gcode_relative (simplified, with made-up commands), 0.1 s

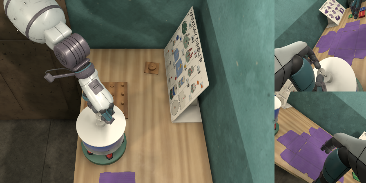R 563 -149 207, 0 -1 -100, 100 0 0, 119, tips 21 -14 152, 30 130 154, 6 130 154. L 701 216 242, 4 -3 -100, -67 74 -5, 9, tips 24 -36 133, 27 -77 136, 9 -55 82. Base. Camera 756 -258 1098, 7 55 -83, 100 -8 3

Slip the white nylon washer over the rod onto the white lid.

T2 G91 G1 X0.4 Y0.1 Z-1.1 A0.0 B0.0 C0.0 S0.0
